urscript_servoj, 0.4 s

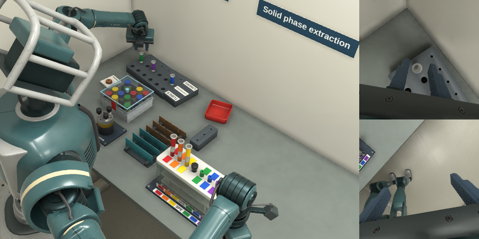R joints 101 77 -80 110 -81 108 -145, 381 -380 277, 0 0 -100, 0 -100 0, 110. L joints 100 72 -121 62 -102 59 66, 469 696 107, 16 42 -89, 93 -36 0, 35. Torso joints 442. Base. Camera 59 -855 1188, 27 68 -68, 95 -32 6
servoj([1.7614, 1.3419, -1.3987, 1.9229, -1.4050, 1.8904, -2.5305]) # right
rq_move(0) # right
servoj([1.7524, 1.2652, -2.1197, 1.0737, -1.7838, 1.0313, 1.1524]) # left
rq_move(175) # left
set_torso([0.442])
set_base([0.000, 0.000, 0.0000])

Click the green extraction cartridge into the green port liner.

servoj([1.7415, 1.2325, -2.1192, 1.0472, -1.7900, 1.0779, 1.2683]) # left
